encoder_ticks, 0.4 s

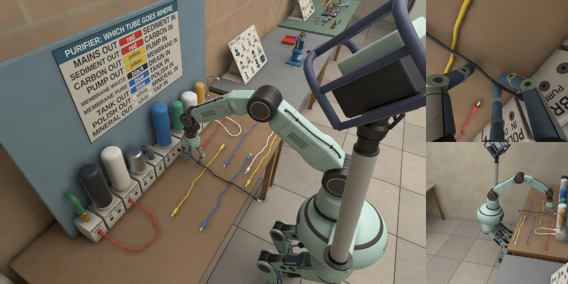R joints -3 42 73 -1 51 3, 604 34 832, 7 0 -100, 100 1 7, 36, tips 0 -52 146, 12 7 147, -11 6 147. Torso joints 204. Base. Camera 48 754 1766, 37 -63 -68, -86 -51 0
2013,2521,2876,2039,2631,2080,36,0,-52,146,12,7,147,-11,6,147,204,0,0,2048

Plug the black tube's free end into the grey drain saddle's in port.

2012,2518,2879,2039,2634,2083,28,0,-52,146,6,3,145,-6,3,146,204,0,0,2048
